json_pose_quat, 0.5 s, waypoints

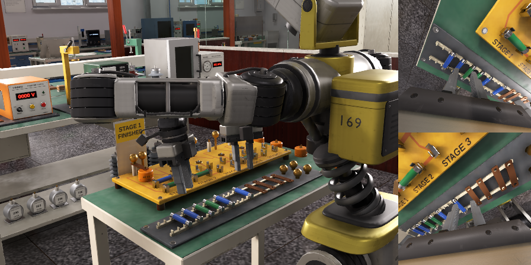R 292 0 77, -16 7 -99, -39 -92 0, 27. L 291 217 80, -16 -8 -98, 39 -92 1, 27. Base. Camera -460 820 483, 73 -63 -27, -66 -75 -3
{"right": {"position": [0.292, 0.000, 0.077], "rotation": [0.017, -0.977, 0.197, 0.084], "gripper": 0.027}, "left": {"position": [0.291, 0.217, 0.080], "rotation": [0.022, 0.976, 0.198, -0.084], "gripper": 0.027}, "base": [0.000, 0.000, 0.000]}

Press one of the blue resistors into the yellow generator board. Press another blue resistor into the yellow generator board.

{"right": {"position": [0.266, 0.036, 0.052], "rotation": [0.001, -0.996, -0.001, 0.088]}, "left": {"position": [0.264, 0.256, 0.052], "rotation": [-0.001, 0.996, -0.005, -0.086]}}
